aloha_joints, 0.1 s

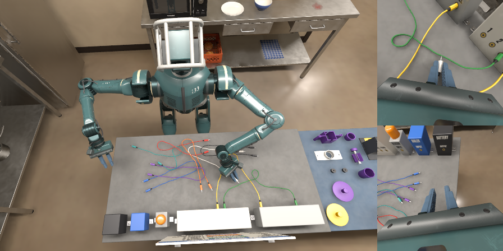R joints 119 105 -115 124 -96 57 3, 412 -412 176, 61 19 -77, 29 -96 0, 23. L joints 85 46 -112 113 -142 85 120, 495 267 41, 51 40 -76, 64 -77 2, 10. Torso joints 367. Base. Camera 704 16 1159, -45 0 -89, 5 100 -2
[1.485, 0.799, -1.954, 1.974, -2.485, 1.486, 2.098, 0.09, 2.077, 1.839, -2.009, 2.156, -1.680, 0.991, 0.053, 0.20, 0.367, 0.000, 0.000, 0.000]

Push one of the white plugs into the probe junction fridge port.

[1.598, 0.857, -1.940, 2.118, -2.488, 1.537, 2.003, 0.00, 2.072, 1.841, -2.017, 2.156, -1.686, 0.980, 0.052, 0.20, 0.370, 0.000, 0.000, 0.000]
